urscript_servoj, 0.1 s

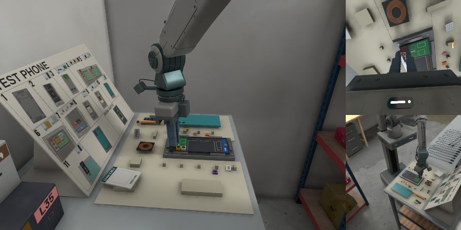R joints -10 57 -32 87 34 50 -39, 614 -108 47, -7 -1 -100, 9 -100 0, 12. Torso joints 559. Camera 391 393 390, 37 -82 -44, -91 -41 -1
servoj([-0.1736, 0.9902, -0.5540, 1.5231, 0.5857, 0.8703, -0.6777])
rq_move(228)
set_torso([0.559])

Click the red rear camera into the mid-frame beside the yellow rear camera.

servoj([-0.1596, 1.0236, -0.5440, 1.4536, 0.5036, 0.9400, -0.7619])
rq_move(255)
